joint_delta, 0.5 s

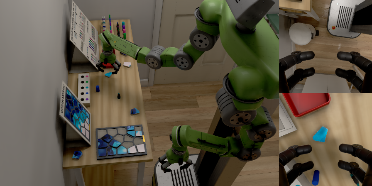R joints 35 22 29 45 140 119 -56, 506 -498 66, -1 1 -100, -94 33 1, 48, tips 18 -32 131, 18 32 131, -18 32 131, -18 -32 131. L joints -2 -47 32 133 110 159 118, 236 192 126, 0 0 -100, -99 -11 0, 40, tips 19 28 131, 18 -28 130, -18 -28 131, -18 28 130. Torso joints 771. Base. Camera 501 768 1302, -10 -65 -75, -99 10 4

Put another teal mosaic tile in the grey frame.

R523566437461532440576501t500500500i500500500m500500500r500500500 L500499500500500500500500i500500500m500500500r500500500 B500500500
